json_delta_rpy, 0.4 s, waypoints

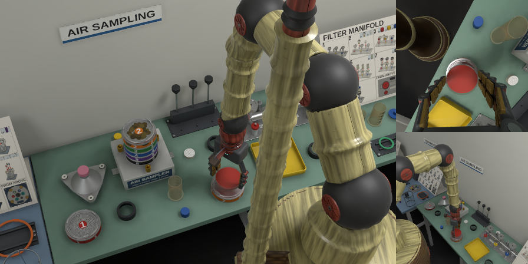R 443 202 79, 0 0 -100, 61 79 0, 86. Base. Camera -508 321 1500, 62 -1 -78, -2 -100 1

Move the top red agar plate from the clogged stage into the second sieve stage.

{"arm": {"position": {"x": -0.9, "y": -0.6, "z": -4.8}, "rotation": {"roll": -0.1, "pitch": -0.4, "yaw": 0.0}, "grip": 0.64}, "base": {"forward": 0.0, "left": -0.1, "turn_left": 0.0}}
